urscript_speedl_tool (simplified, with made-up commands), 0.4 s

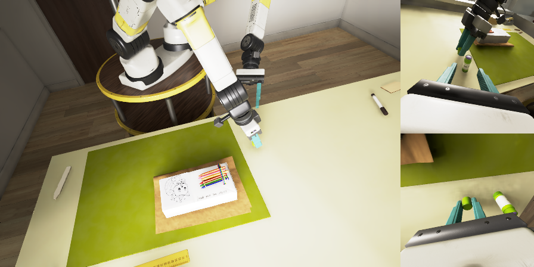R 121 637 552, 32 94 11, -33 0 94, 28. L 114 583 699, -18 52 -84, -98 0 21, 60. Camera 663, -10 72 69, 99 13 0

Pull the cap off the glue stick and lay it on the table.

right: speedl(in_tool([0.006, 0.000, 0.017, 0.00, 0.00, 0.00]), a=5)
right: rq_move(140)
left: speedl(in_tool([0.052, 0.001, -0.119, 0.00, 0.00, 0.00]), a=5)
left: rq_move(117)
